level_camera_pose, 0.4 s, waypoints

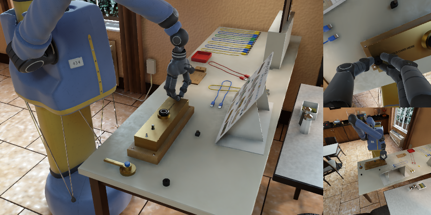R 65 708 1268, 0 100 0, -77 0 -64, 13, tips 0 -18 177, 15 17 178, -15 17 178. Base. Camera 816, -1 52 85, 100 1 0
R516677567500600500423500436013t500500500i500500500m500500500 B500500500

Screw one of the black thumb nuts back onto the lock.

R516677567499600500401499513000t500510496i500495498m500494498
